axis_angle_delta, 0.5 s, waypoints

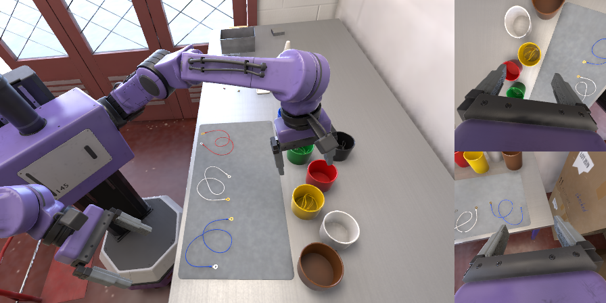R 507 -20 147, 64 33 -70, 57 -81 14, 94. L 668 347 188, 20 3 -98, -70 -70 -17, 94. Camera 770 28 611, -47 44 -77, 75 65 -10

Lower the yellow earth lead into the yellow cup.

right position: 0.0 0.0 0.0; rotation: 0.80 -0.30 -0.51 0.1
left position: -0.1 0.0 0.1; rotation: -0.05 1.00 0.03 0.2
